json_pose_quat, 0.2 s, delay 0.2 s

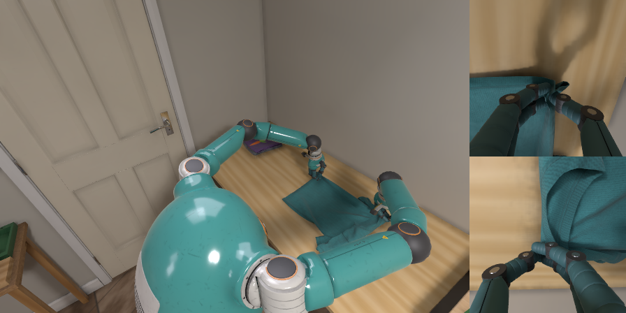R 690 -143 800, 26 1 -96, -2 100 0, 0, tips 0 -15 143, 12 -14 139, -12 -3 145. L 675 192 800, 27 1 -96, 96 1 27, 0, tips 0 8 145, 12 -3 147, -12 -6 146. Base. Camera -89 -435 1654, 36 72 -59, 84 -52 -12
{"right": {"position": [0.690, -0.143, 0.800], "rotation": [0.133, -0.010, 0.991, 0.001], "gripper": 0.000, "thumb": [0.000, -0.015, 0.143], "index": [0.012, -0.014, 0.139], "middle": [-0.012, -0.003, 0.145]}, "left": {"position": [0.675, 0.192, 0.800], "rotation": [0.092, 0.697, 0.704, 0.099], "gripper": 0.000, "thumb": [0.000, 0.008, 0.145], "index": [0.012, -0.003, 0.147], "middle": [-0.012, -0.006, 0.146]}, "base": [0.000, 0.000, 0.000]}

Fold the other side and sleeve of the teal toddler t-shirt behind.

{"right": {"position": [0.688, -0.144, 0.795], "rotation": [0.107, -0.010, 0.994, 0.000], "thumb": [0.000, -0.015, 0.142], "index": [0.012, 0.006, 0.144], "middle": [-0.012, 0.010, 0.146]}, "left": {"thumb": [0.000, -0.020, 0.127], "index": [0.012, 0.020, 0.133], "middle": [-0.012, 0.015, 0.134]}}
